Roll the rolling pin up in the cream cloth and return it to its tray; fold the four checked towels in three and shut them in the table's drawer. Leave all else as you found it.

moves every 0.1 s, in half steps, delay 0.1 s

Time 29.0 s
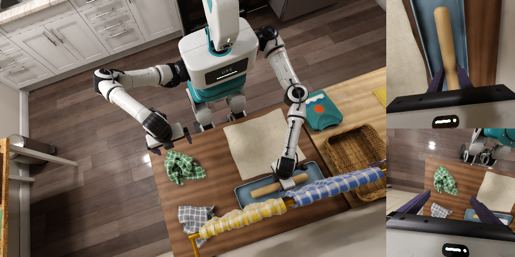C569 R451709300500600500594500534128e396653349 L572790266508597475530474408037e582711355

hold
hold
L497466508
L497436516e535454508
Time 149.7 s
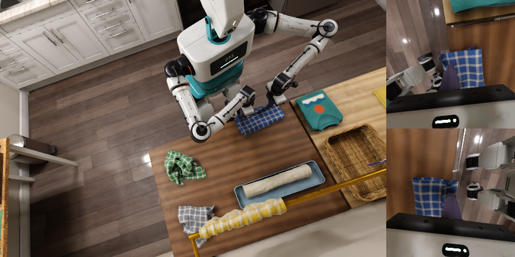C569 R532791370500600500468501595000e478716318 L573791384500600499532499405000e625708436

R492498523 L492498523
R495486515 L495486513
R497470508 L500470506
R499454502 L499454502e500472500
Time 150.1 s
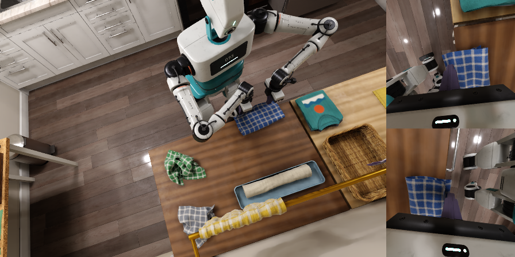C569 R531788373500600500468500595000e480715319 L572788387500600499532499405000e626706438

R501446498500500500508 L500448500500502500508
R505448487494500498500 L504448489494502498500
R508452475489500496513 L508452475489500496513
R515454456487500495500 L516454455487498495500
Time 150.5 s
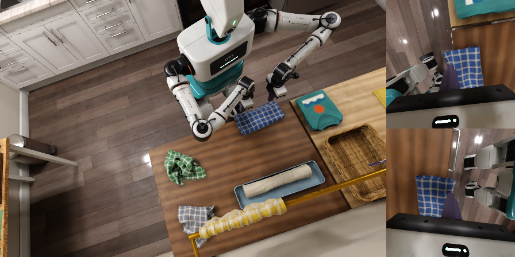C569 R532777371502600495468505595000e480708318 L573777384501600495532495405013e626700439

R521454438487500495520 L520454437487500495507
R525456420484500497500 L525454420487500495500
R527458416486500497500 L527458416487500495500
R517474444491500497500 L519474445491500497500e495484484
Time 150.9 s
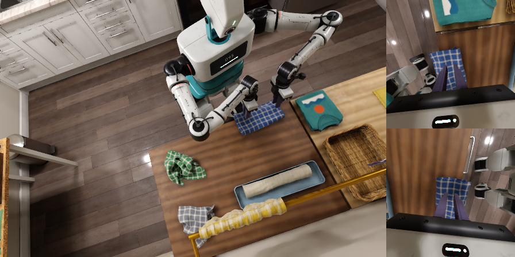C569 R537767355505599485469516594020e477701316 L578767369505599485532485406020e625697435

L506492481
hold
hold
R500500500
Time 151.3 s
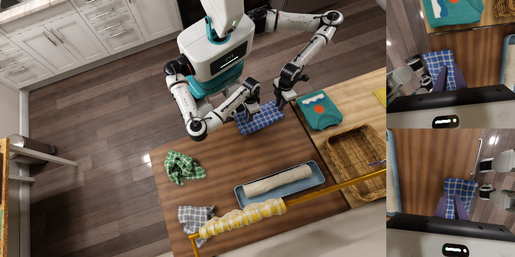C569 R538766353506598483469518593020e476700316 L579766366505598484531483407020e625695434

hold
hold
L500502500
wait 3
B500500496
